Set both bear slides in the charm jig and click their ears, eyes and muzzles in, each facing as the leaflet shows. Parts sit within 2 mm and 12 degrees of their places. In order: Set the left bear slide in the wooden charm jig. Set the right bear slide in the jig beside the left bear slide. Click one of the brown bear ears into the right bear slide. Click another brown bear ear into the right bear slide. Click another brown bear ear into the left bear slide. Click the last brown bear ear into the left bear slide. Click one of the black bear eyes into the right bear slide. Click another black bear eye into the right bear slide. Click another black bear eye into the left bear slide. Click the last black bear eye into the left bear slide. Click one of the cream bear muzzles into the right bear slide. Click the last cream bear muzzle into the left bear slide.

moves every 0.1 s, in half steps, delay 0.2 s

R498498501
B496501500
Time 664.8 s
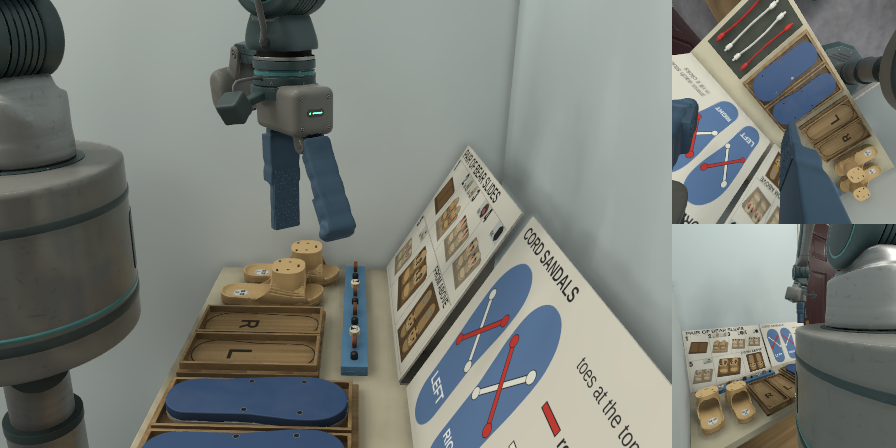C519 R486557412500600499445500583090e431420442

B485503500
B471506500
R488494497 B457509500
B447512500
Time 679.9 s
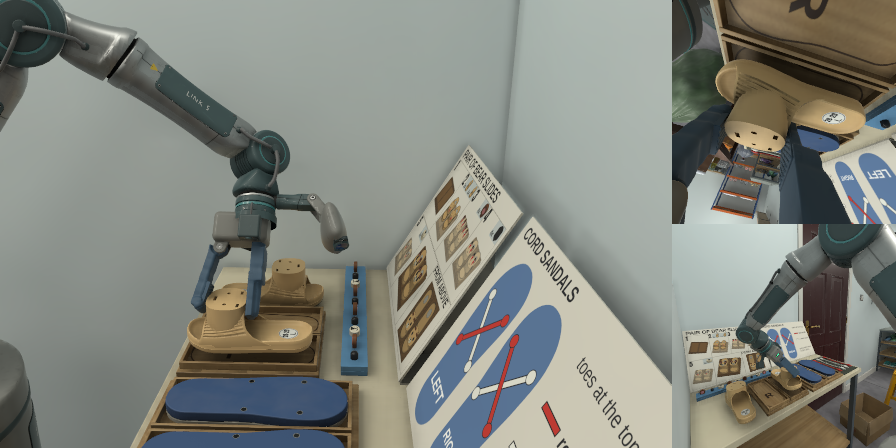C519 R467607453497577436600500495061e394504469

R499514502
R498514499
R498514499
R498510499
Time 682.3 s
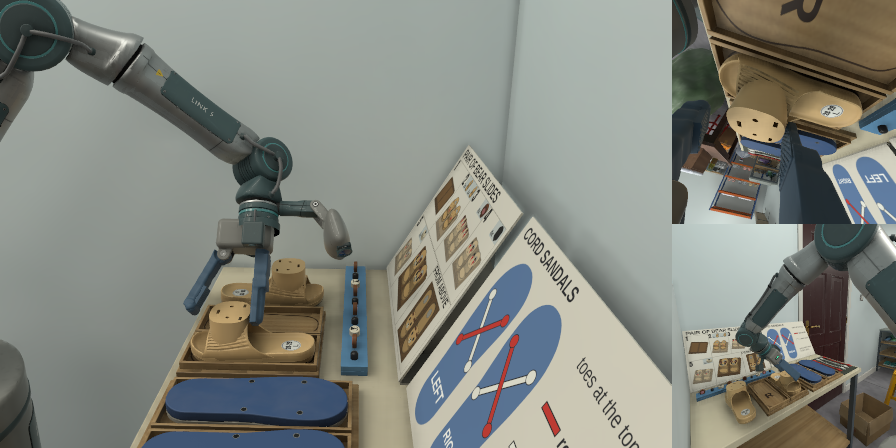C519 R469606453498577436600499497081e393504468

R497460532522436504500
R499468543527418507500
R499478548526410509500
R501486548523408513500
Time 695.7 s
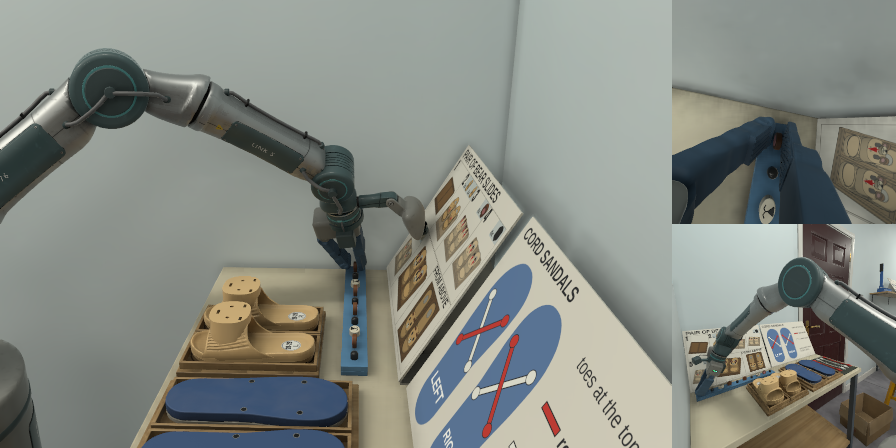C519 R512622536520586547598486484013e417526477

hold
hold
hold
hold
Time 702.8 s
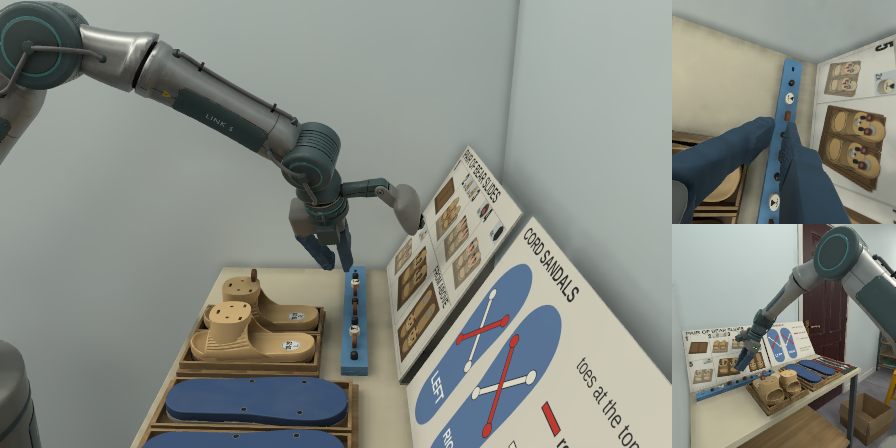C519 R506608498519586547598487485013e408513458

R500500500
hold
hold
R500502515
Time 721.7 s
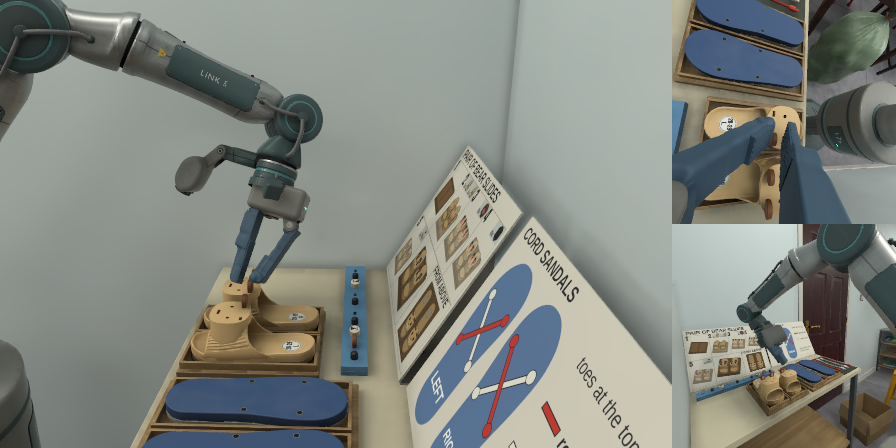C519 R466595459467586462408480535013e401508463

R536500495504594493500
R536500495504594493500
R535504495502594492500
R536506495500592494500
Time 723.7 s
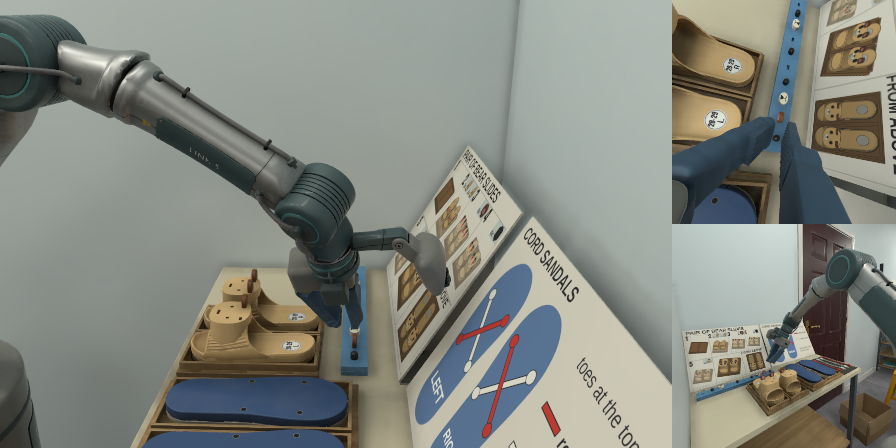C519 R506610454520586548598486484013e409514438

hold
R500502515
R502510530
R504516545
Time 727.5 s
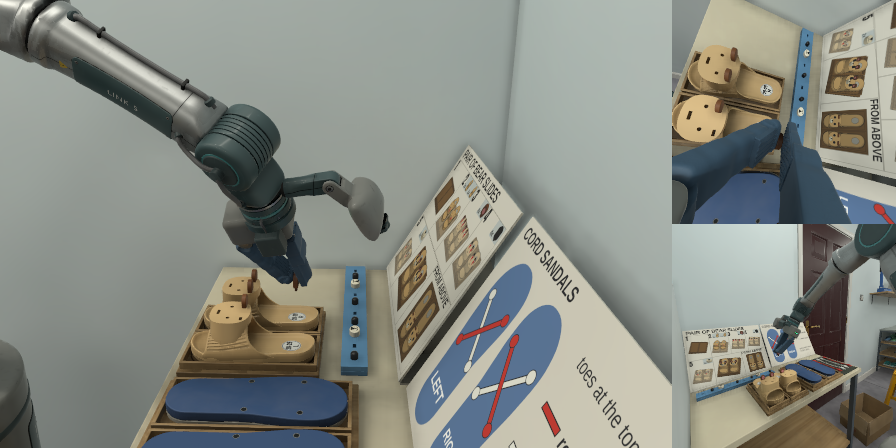C519 R481591452525585547597481484006e379496441

R437512474
R464516486
R485514496
R494504498500500500500
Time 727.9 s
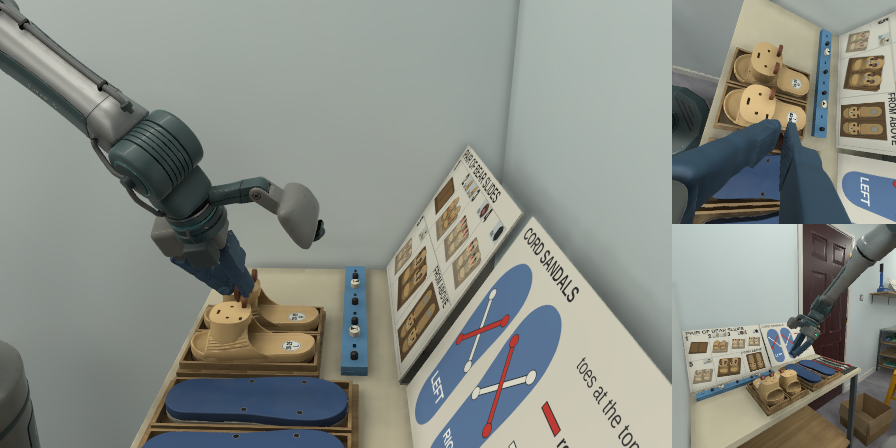C519 R466592445525585547597479485006e370493441

hold
hold
R498504514
R500508529
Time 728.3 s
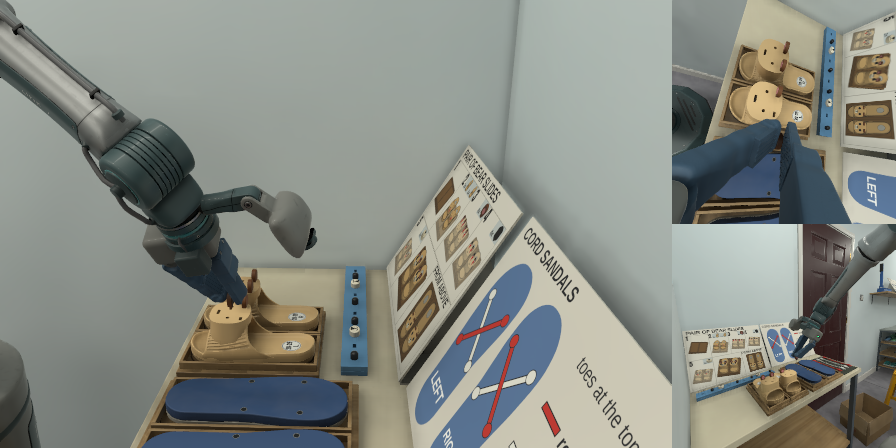C519 R465594444525585547597480485006e370493441

R502514546
R503518551
R502524538
R499528518
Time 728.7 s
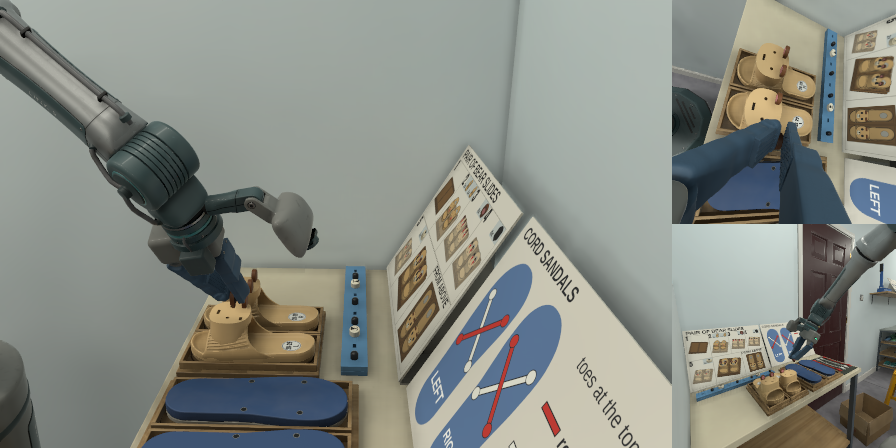C519 R465596451525585547597480485006e371493443

R498526506
R498520501
R498512501
R496510499
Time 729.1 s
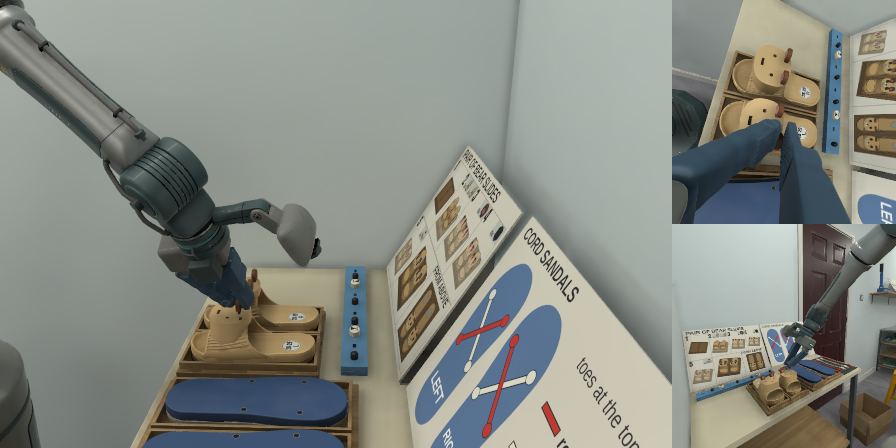C519 R466602455525585547597480485006e373493443

R496508499
R498508499
hold
R498502501
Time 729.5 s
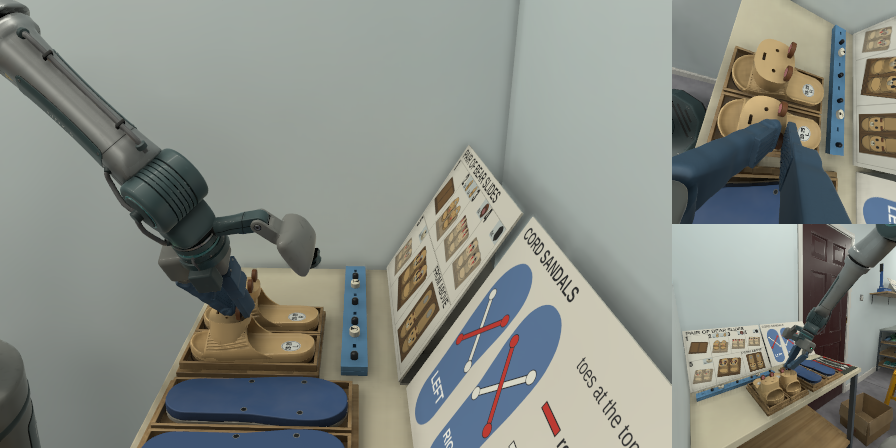C519 R466605455525585547597480485006e375494443

hold
hold
R498498499
hold
hold
R498498501
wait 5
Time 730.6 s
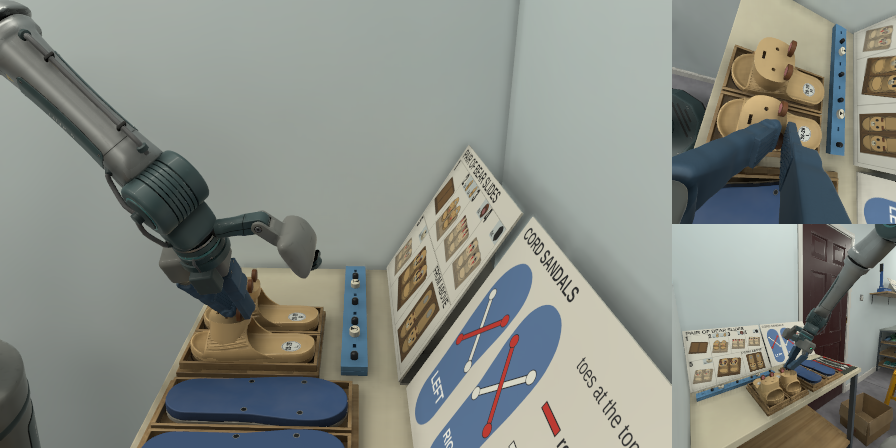C519 R466605455525585547597480485006e375494443

R498498499500500500507
hold
hold
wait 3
R498492501
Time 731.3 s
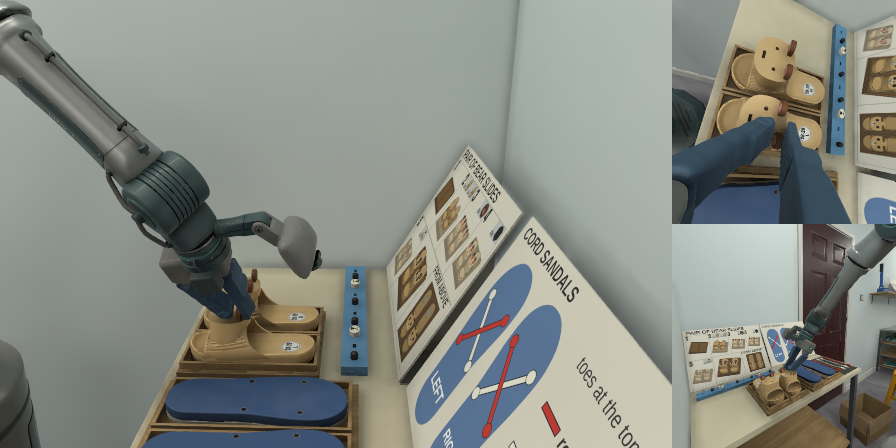C519 R466605454525585547597480485013e375494442

R498482501
R498472501
R498464501
R505462512498500499500
R517464529494500498500
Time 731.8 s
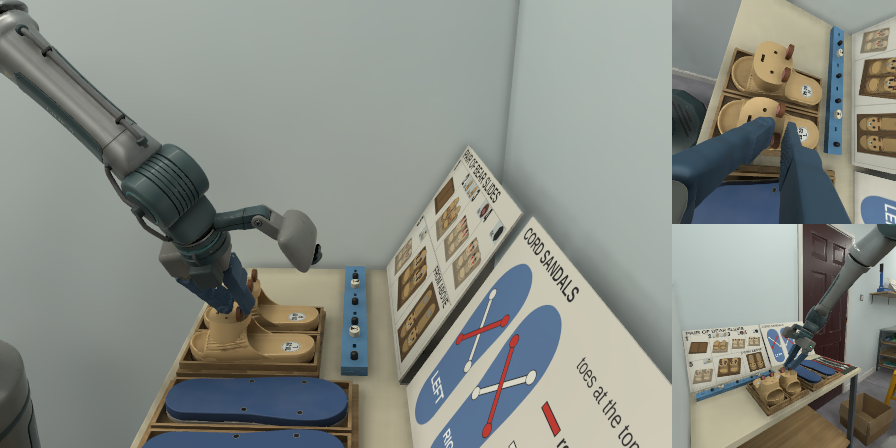C519 R466601454525585547597480485013e373493443

R533476555489500495500
R549492580483500493500
R560504597482498491500
R564512607480498490500
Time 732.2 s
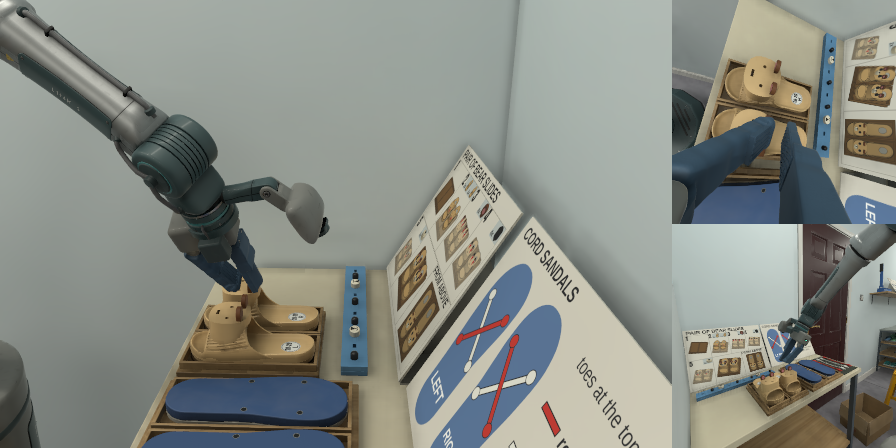C519 R471596462527587542596477486013e372493448

R564516607480500488500
R564520607480502488500
R565524603482502489500
R564526600482500489500
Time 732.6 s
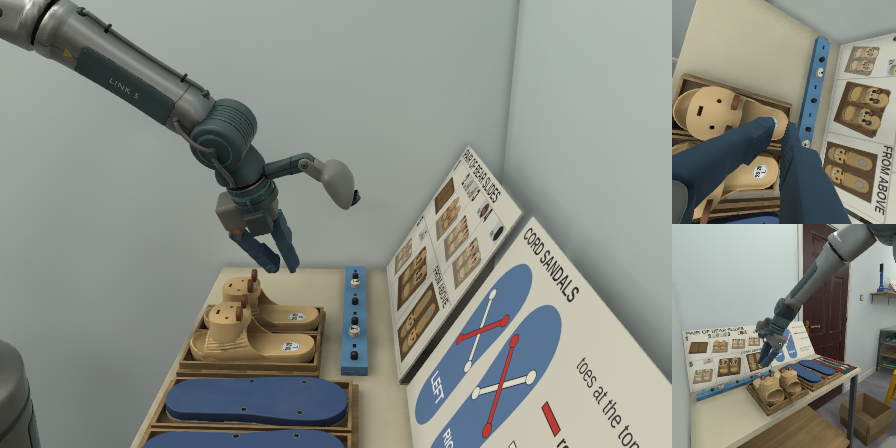C519 R485599484532590529595469491013e382496457

R561530596484500489500
R556532592486502490500
R552536583490502491500
R548538575491500493500
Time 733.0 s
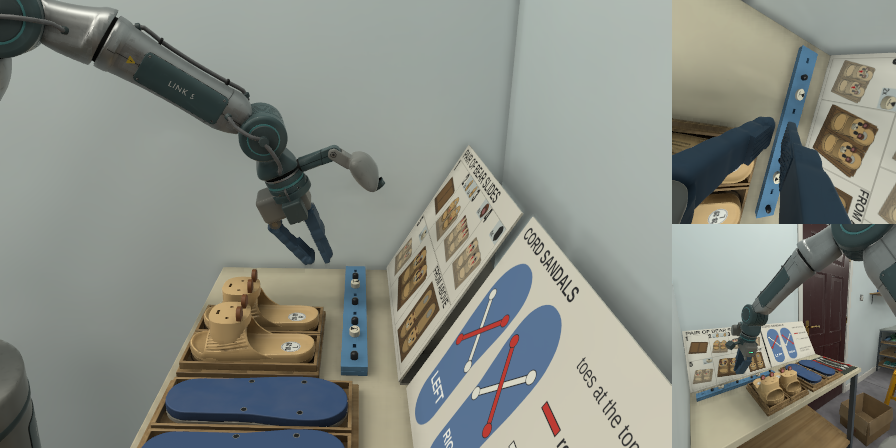C519 R498605505539591517592462495013e394504469

R537536560495500495500
R524528540
R512514518499500498500
R505504505
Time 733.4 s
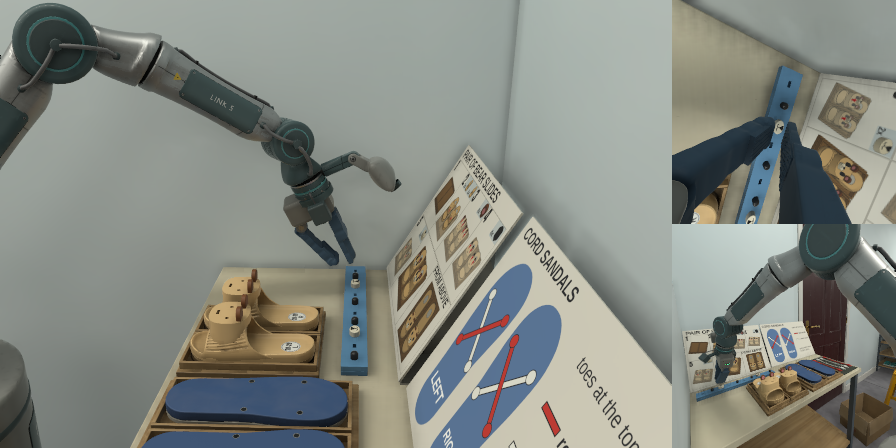C519 R507613520542590512591458497013e402512477

hold
hold
hold
hold
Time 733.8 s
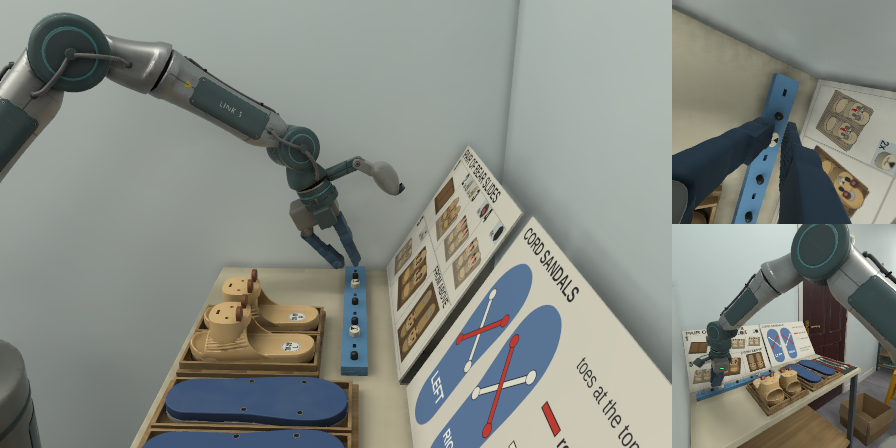C519 R509614521543590512590457497013e403513478

hold
R498496499
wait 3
R504502507
R510508517
R514516525
R513520527
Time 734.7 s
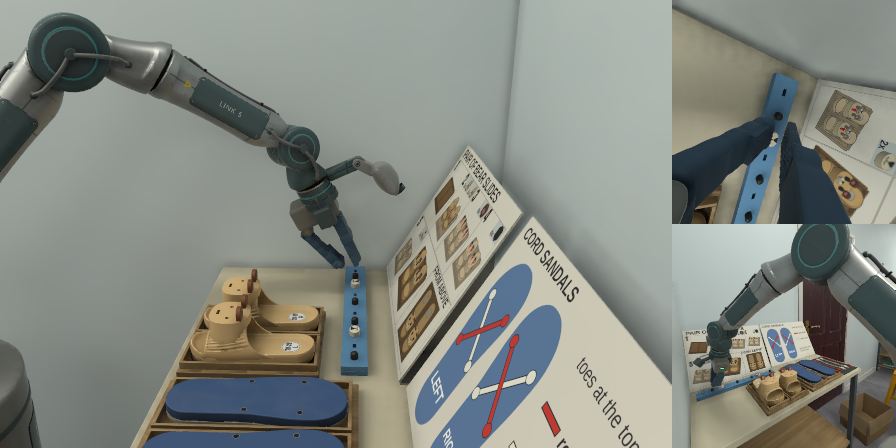C519 R509615522543590512590457497013e405515479

R508522517
R502520507
R500516500
R500514500
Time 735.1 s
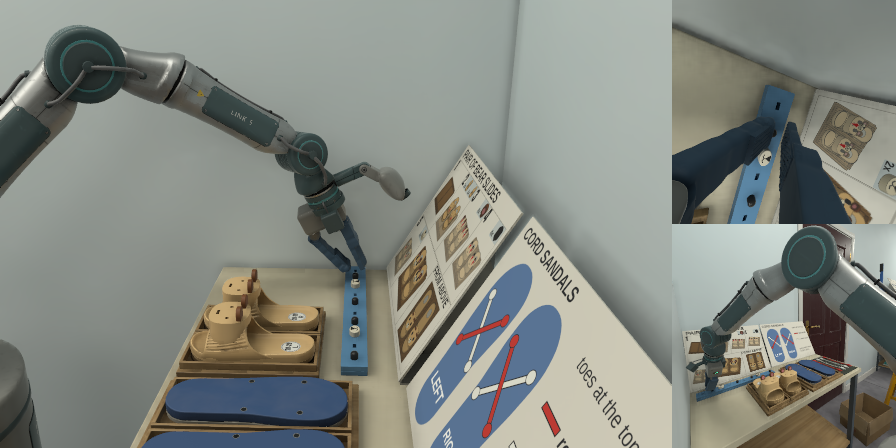C519 R512620527542590512591458497013e408519482

R498512499
R498508499
hold
hold
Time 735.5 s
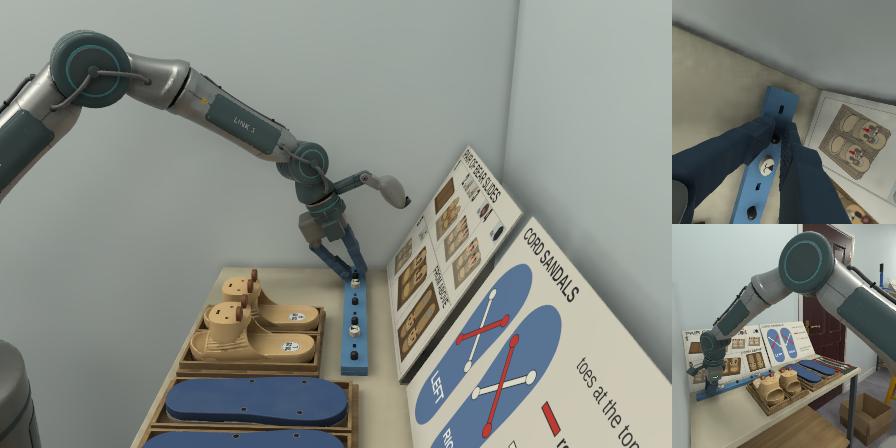C519 R512623527543590512590457497013e409520482

R498502499500502500495
hold
hold
hold
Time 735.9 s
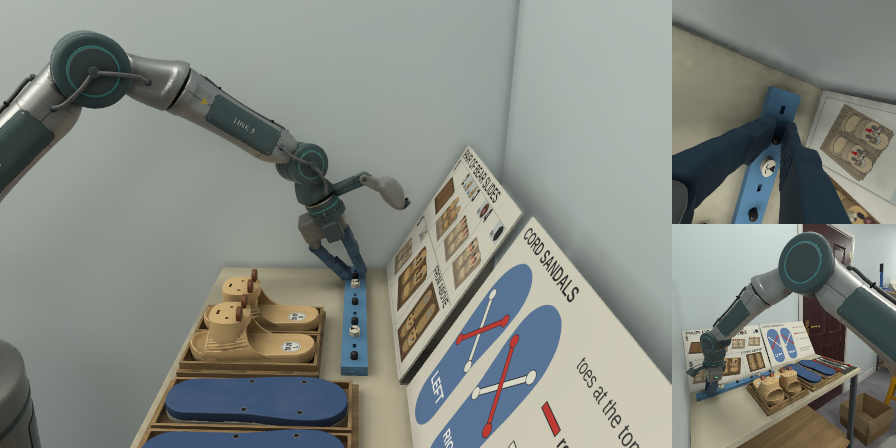C519 R512623527543590512590457496012e409520483

hold
hold
R500500500501498498497
hold
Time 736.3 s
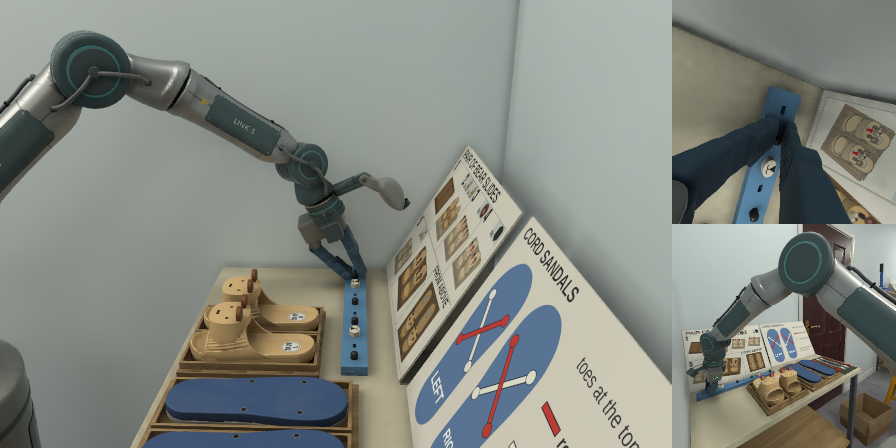C519 R512623527543590511590457496009e409520483

hold
R501494498500500500500
R501488498
R501482498
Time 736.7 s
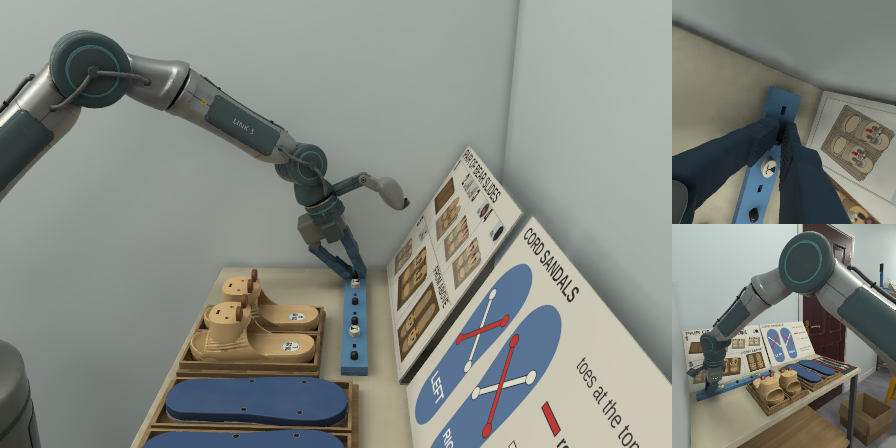C519 R512623527543590512590457496009e409520482

R498478499
R496468499
R496454499500498500500
R488428492500490500500
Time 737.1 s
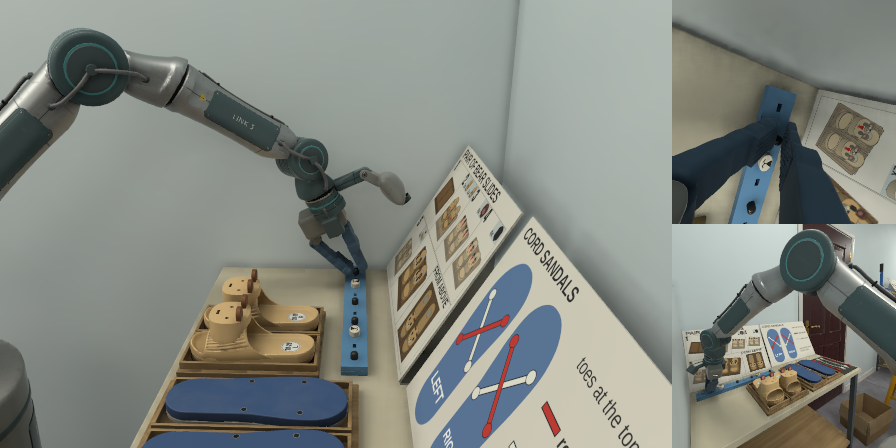C519 R512619527543590512590457496008e407518482

R478408482502478501500
R457404461502458501500
R439416444500438500500
R429440435501426498500
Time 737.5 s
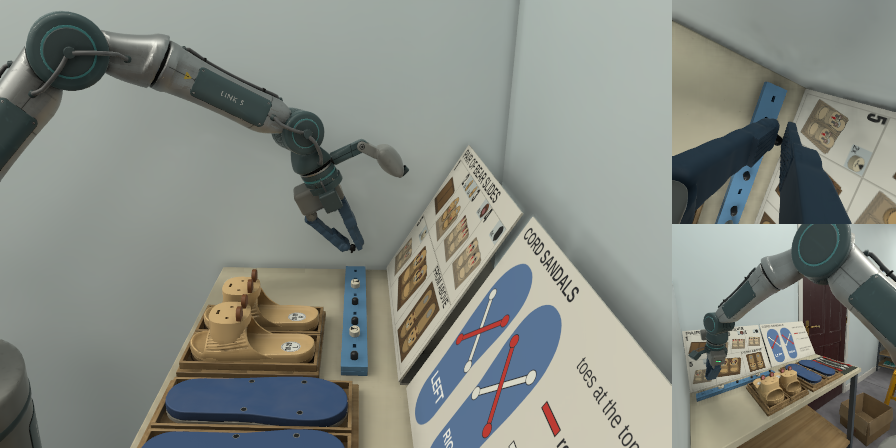C519 R508603523540590519590457511008e400510475

R425460434502422501500
R422476431502418501500
R417484425502414501500
R412490422500410500500
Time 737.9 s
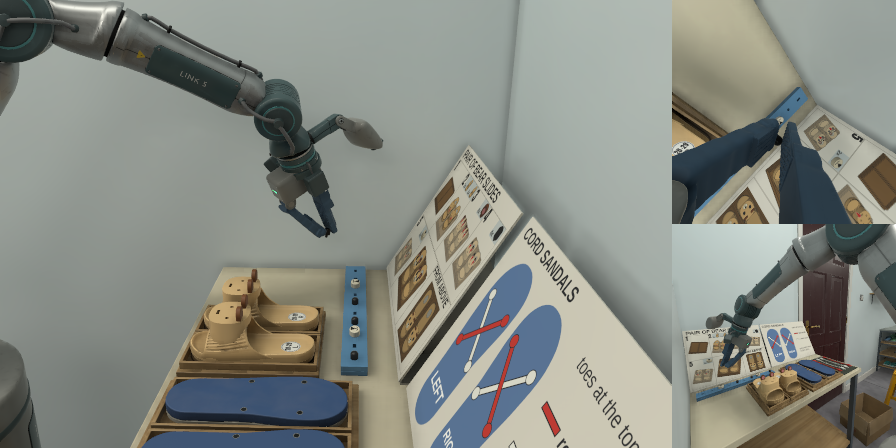C519 R493593509525589537571457556008e390501463

R412494422499410502500
R421500433499420502500
R433506442499434502500
R451512460499452504500
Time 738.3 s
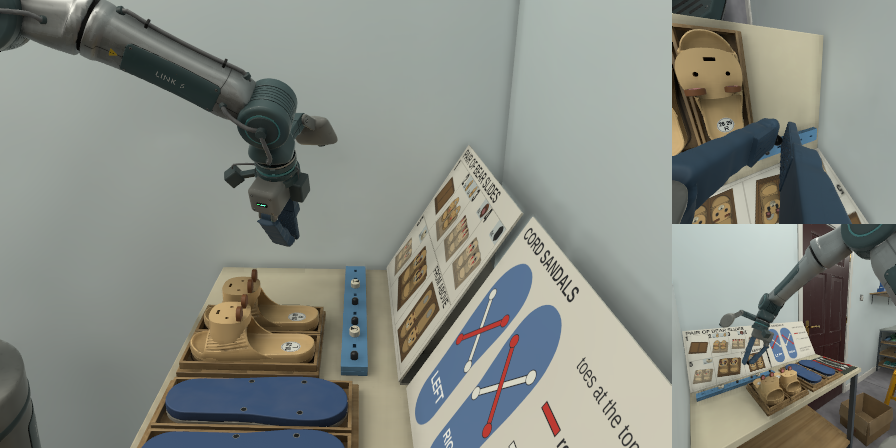C519 R478592494503590544531457585008e388499456

R470518475499470504500
R485516488499486502500
R493506496
hold
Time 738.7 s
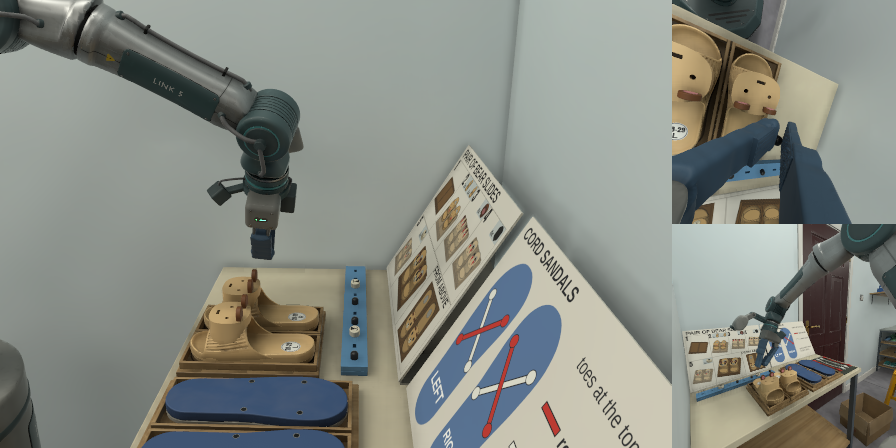C519 R469596487489589543504457590008e389500453

hold
R498498501499500502500
hold
R494498500
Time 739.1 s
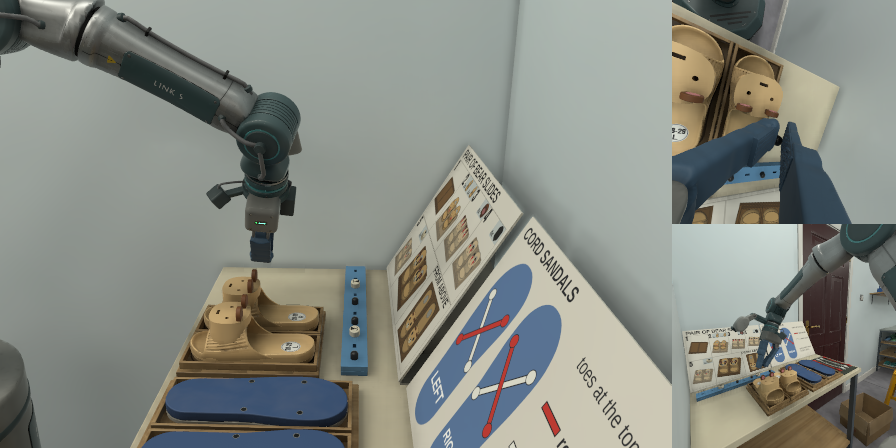C519 R469596486488589543504457590008e390500453

R481502501
R468504502
R453506504
R451510503498502499500
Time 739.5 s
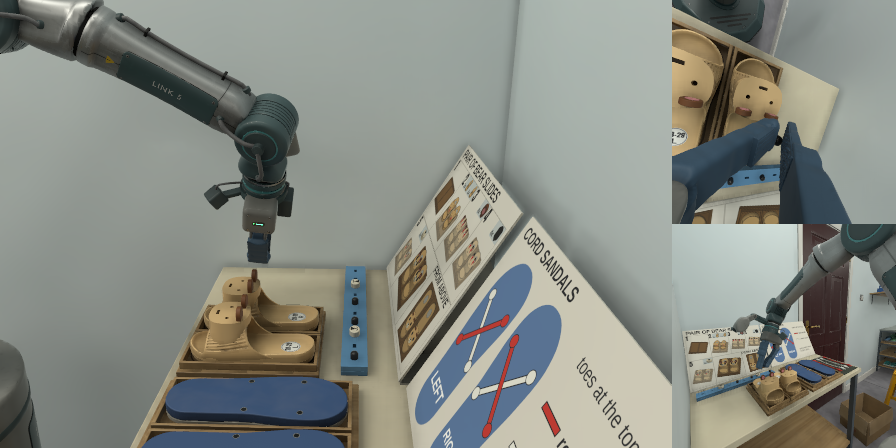C519 R466597487488589543504457590008e388499453

R462518502
R477526500
R490528499
R496526501
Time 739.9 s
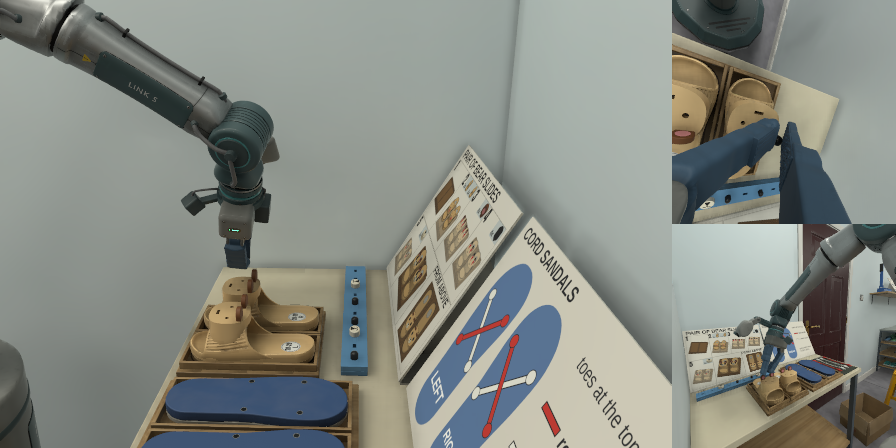C519 R459600487488590543505458590008e383497453

R498518501
R498512501
R498506499
R498506499
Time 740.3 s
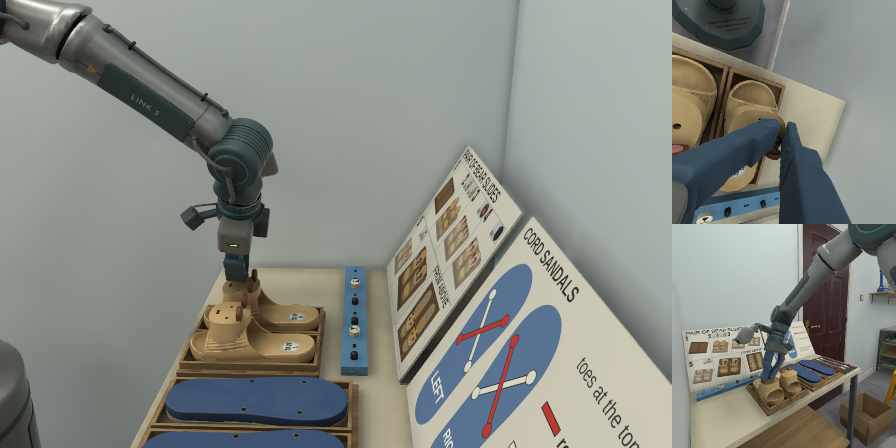C519 R459605487488590543505458590008e385498454

hold
hold
hold
R495498503
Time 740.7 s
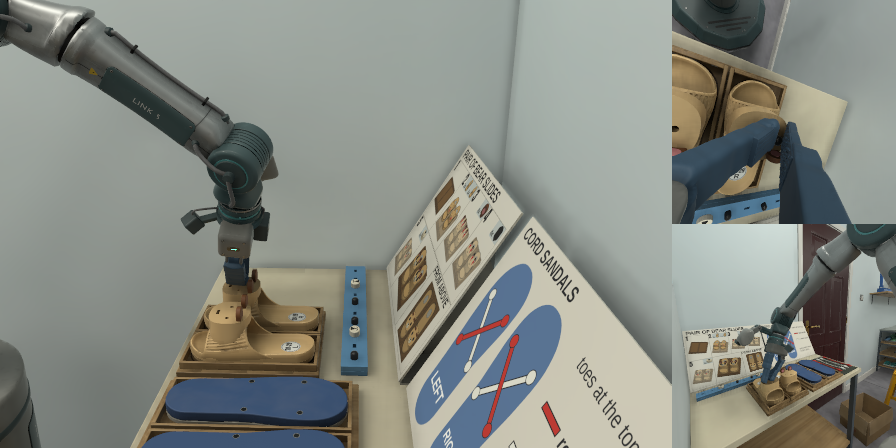C519 R459606487488590543505458590008e386498454

R495496505500500500505
hold
hold
R498488501
R498478499
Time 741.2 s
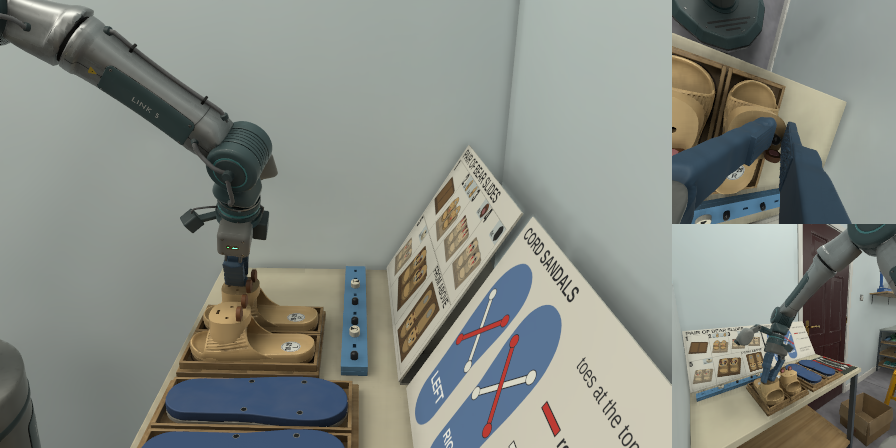C519 R458606488488590543505458590012e385498454

R498476493500500500497
R497484487
R497496487
R496504491501500498500
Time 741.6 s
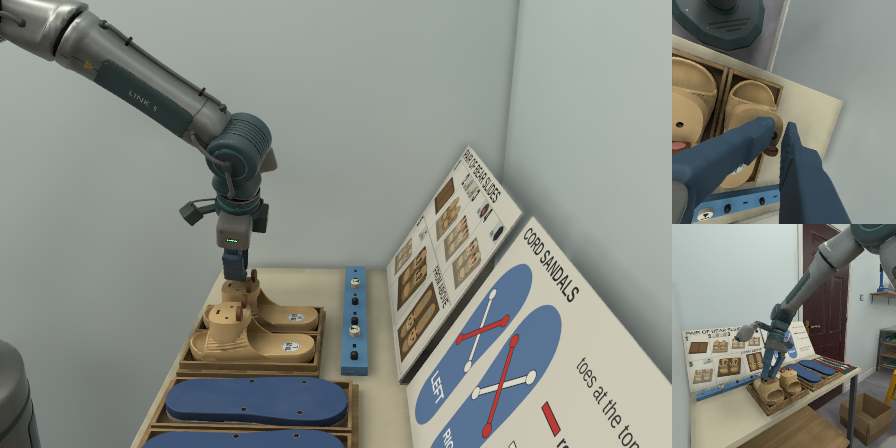C519 R458602486488590543505458590010e384497453

R497508497
R498506499
hold
R498502501
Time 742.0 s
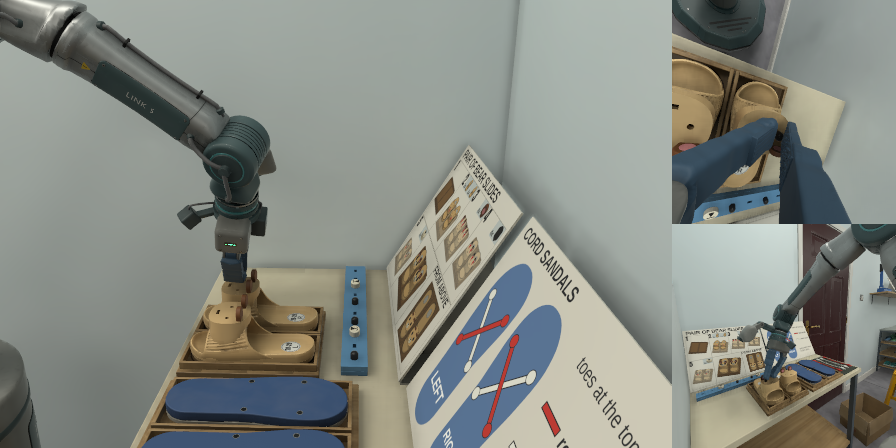C519 R458604485488590543504457590010e384497453

hold
hold
R498488501
R499476502500502500500
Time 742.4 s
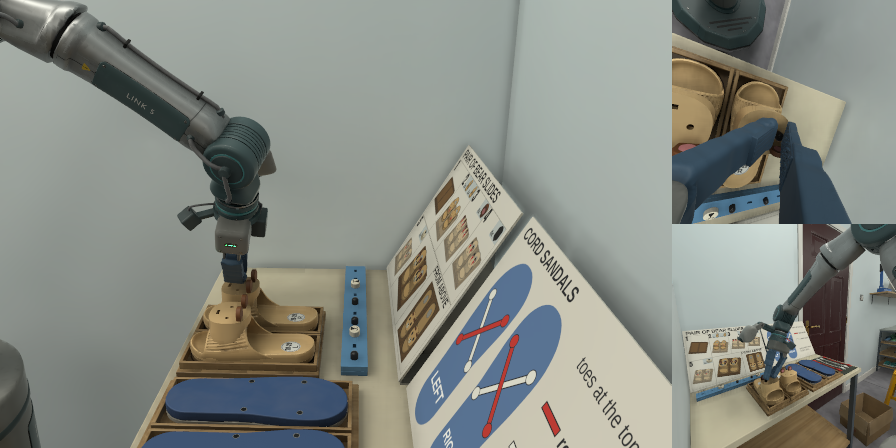C519 R458604485489590543504457590010e384497453

R511464505500514500500
R525464507499532498503
R549476511499554496500
R567490514497574495500
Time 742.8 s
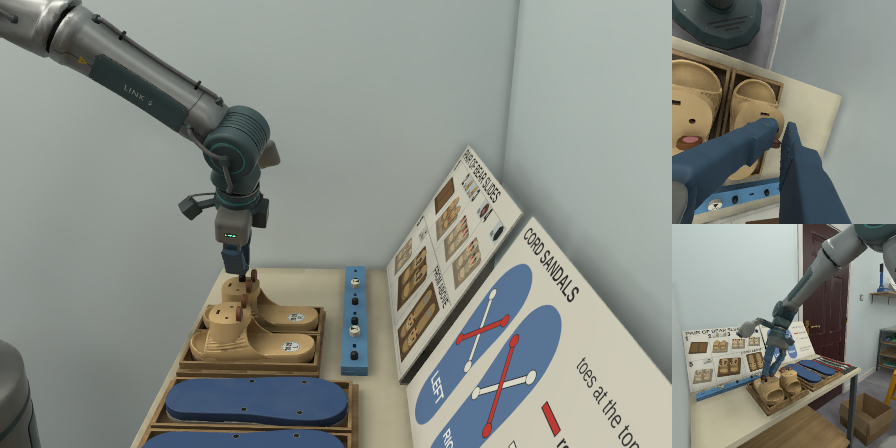C519 R461598486494590544514458589010e381496453

R581506516497586495500
R583514516496592493500
R579520515494588492500
R575520514493582494500
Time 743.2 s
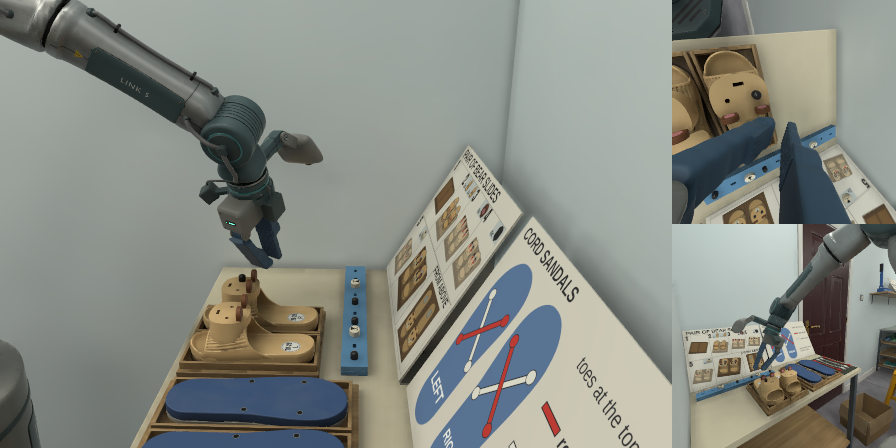C519 R477599489520591537560458569013e380496455

R573524514493576494500
R573528514493572494500
R570530515495566496500
R570536515495560496500
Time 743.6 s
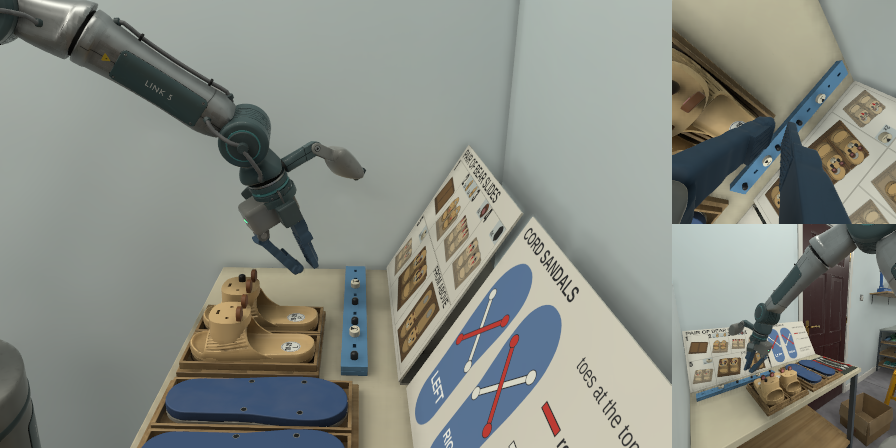C519 R493604492538591517586458529013e387499462

R567542512494550498500
R549540509494534498500
R529530506497516497500
R512514501
